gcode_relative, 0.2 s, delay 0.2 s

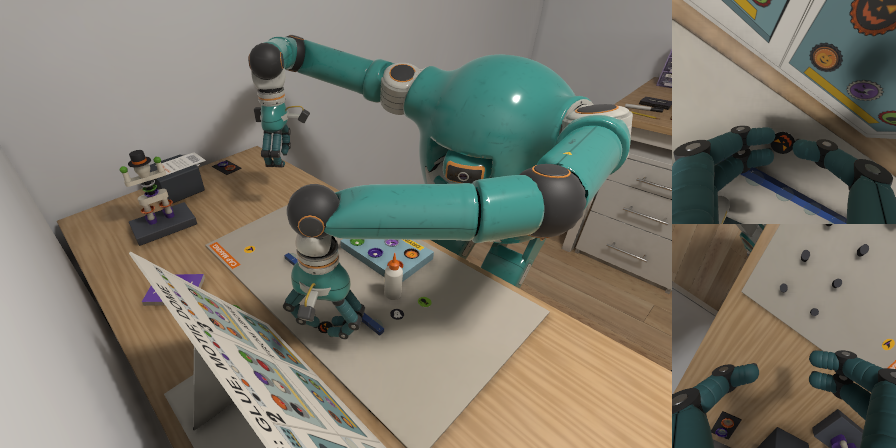R 424 -321 119, -1 0 -100, 78 63 -1, 48, tips 0 -33 129, 12 32 130, -12 32 130. L 636 92 35, 1 -1 -100, 54 -84 1, 17, tips 0 17 129, 12 -17 130, -12 -17 130. Base. Camera 880 443 557, -51 -63 -59, -75 66 -5

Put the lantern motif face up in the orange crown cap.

T1 G91 G1 X0.0 Y0.0 Z0.0 A0.0 B0.0 C0.0 S47.9
T2 G91 G1 X-24.3 Y-11.8 Z0.1 A-0.1 B-0.1 C-21.4 S15.0
